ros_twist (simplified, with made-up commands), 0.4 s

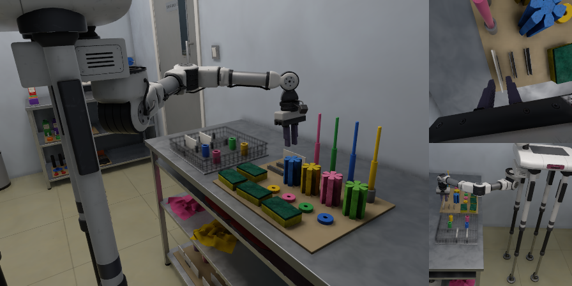R 819 -8 100, 0 -10 -99, -100 0 0, 24. Base. Camera 66 -739 471, 47 81 -33, 85 -52 -5

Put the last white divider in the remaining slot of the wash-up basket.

twist: {linear: {x: 0.008, y: -0.018, z: -0.027}, angular: {x: 0.00, y: 0.00, z: 0.00}}
gripper: {position: 0.024}
cmd_vel: {linear: {x: 0.000, y: 0.000}, angular: {z: 0.000}}
